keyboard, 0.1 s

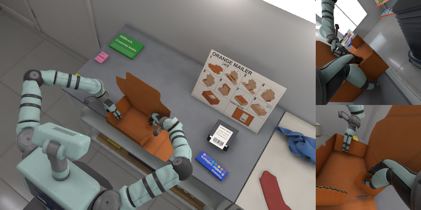R -19 1432 679, -37 93 -1, -35 -12 93, 0, tips 13 36 104, 18 45 106, 3 45 105. L -230 1454 746, 3 100 -3, -81 4 59, 54, tips 13 -16 105, 17 -82 105, 4 -84 106. Base. Camera 2300, 1 87 48, 100 -1 0

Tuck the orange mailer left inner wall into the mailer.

R> d1 s2 i1 q3 l2 L> a1 w1 x3
